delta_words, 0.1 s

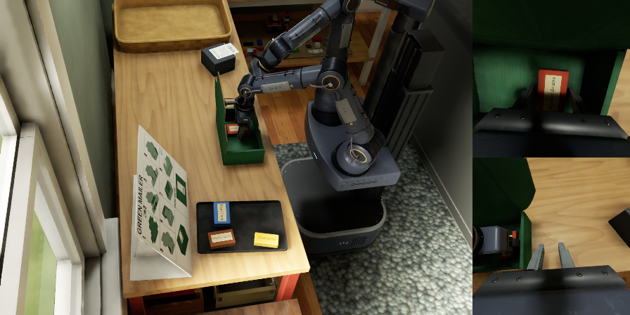R 113 1298 1488, -57 82 -8, -14 0 99, 28. L 97 1391 1341, -10 99 -2, -15 0 99, 66. Base. Camera 2152, 5 76 65, 100 -6 0

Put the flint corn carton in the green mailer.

R right 0 tipaway 0 L up 9
